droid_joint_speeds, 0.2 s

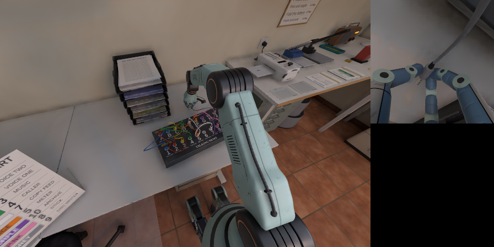R joints 6 44 67 5 50 -108, 636 -56 780, 14 3 -99, -17 99 0, 7, tips 0 -24 146, 4 1 146, -6 1 147. Torso joints 150. Base. Camera 54 184 1393, 58 -21 -79, -34 -94 0

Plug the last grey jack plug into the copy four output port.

[0.00, -0.17, -0.04, -0.01, 0.21, 0.02, 0.93, 0.000, 0.000, 0.000, 0.000, 0.000, 0.000, 0.000, 0.000, 0.000, 0.000, 0.000, 0.000, 0.00]
